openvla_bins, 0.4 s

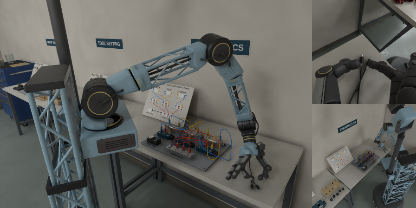R 471 355 1086, 2 92 -39, -99 -4 -14, 20, tips 0 -23 157, 30 125 157, 0 21 160, -30 124 157. Camera 795, -6 -93 -37

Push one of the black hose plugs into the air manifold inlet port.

130 147 130 128 129 128 34 128 128 128 128 128 128 128 128 128 128 128 128
